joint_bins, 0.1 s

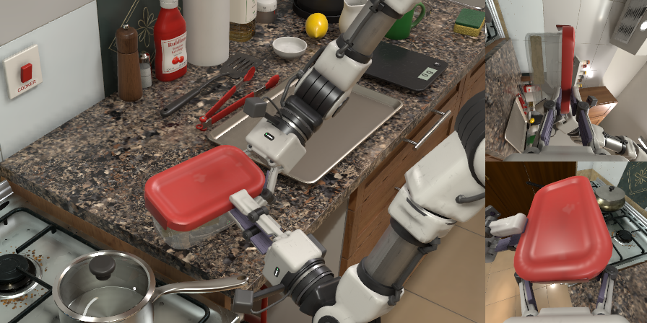R joints 135 -14 107 -38 37 -151, 691 -81 216, 73 42 -55, 50 -87 0, 76. L joints 113 -11 90 134 -92 110, 684 -15 255, 48 -84 25, -12 22 97, 15. Torso joints 761. Camera 850 837 971, -16 -79 -59, -98 17 2

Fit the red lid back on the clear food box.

128 128 128 128 128 128 180 131 128 130 127 133 129 0 128
